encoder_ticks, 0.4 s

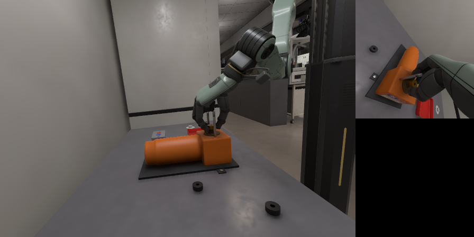R joints -65 21 83 -41 -95 42, 428 433 126, 5 -34 -94, 99 15 -1, 19, tips 21 37 148, 31 75 149, 8 76 149, -13 48 76. Torso joints 771. Camera 391 964 260, 27 -94 -19, -96 -26 -10
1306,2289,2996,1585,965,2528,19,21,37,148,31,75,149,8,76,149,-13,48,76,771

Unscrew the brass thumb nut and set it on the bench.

1359,2164,3176,1753,1175,2128,4,21,56,142,29,64,146,7,66,144,-13,49,71,771
